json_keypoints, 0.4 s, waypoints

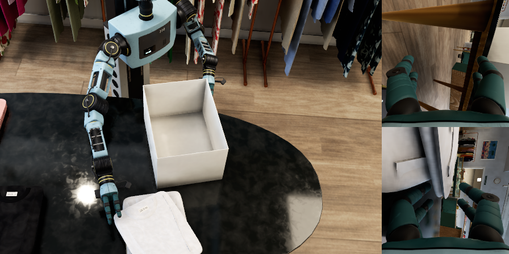R 697 -686 824, 88 -42 -21, 19 -9 98, 50, tips 19 -33 131, 19 33 131, -19 33 131, -19 -33 131. L 419 85 678, 63 -65 -42, 29 -31 91, 112, tips 18 66 131, 19 -66 131, -19 -66 131, -19 66 131. Camera 1410 -1075 2424, -42 45 -79, 68 73 6
{"right": {"points": [591.3, -636.0, 848.9, 690.9, -683.1, 789.9, 704.0, -689.1, 858.1], "thumb": [18.6, -33.3, 131.3], "index": [18.6, 32.7, 131.4], "middle": [-18.6, 32.7, 131.4], "ring": [-18.6, -33.0, 131.4]}, "left": {"points": [343.8, 163.0, 729.1, 438.6, 64.7, 737.9, 399.9, 104.9, 618.6], "thumb": [18.5, 66.2, 130.7], "index": [18.6, -66.0, 130.8], "middle": [-18.6, -66.2, 131.0], "ring": [-18.6, 66.0, 131.1]}}

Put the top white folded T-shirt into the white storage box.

{"right": {"points": [602.2, -630.1, 875.3, 702.9, -677.8, 822.3, 713.7, -682.9, 877.8], "thumb": [18.6, -28.3, 131.3], "index": [18.6, 24.0, 131.4], "middle": [-18.6, 24.0, 131.4], "ring": [-18.6, -24.3, 131.4]}, "left": {"points": [344.0, 163.5, 728.5, 438.8, 65.2, 737.4, 400.1, 105.3, 618.1], "thumb": [18.7, 65.9, 130.8], "index": [18.6, -66.2, 130.8]}}
